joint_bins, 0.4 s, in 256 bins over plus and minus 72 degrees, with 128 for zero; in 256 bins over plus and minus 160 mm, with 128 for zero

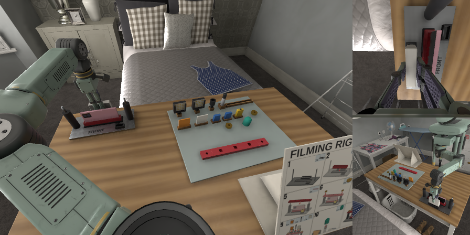R joints -55 102 89 67 80 95 76, 815 228 89, 1 0 -100, -100 -3 -1, 21. Torso joints 599. Base. Head -12 46. Camera 235 -16 530, 68 -14 -72, -20 -98 0

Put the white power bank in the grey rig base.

128 127 129 129 129 127 128 23 128 128 128 128 128 128
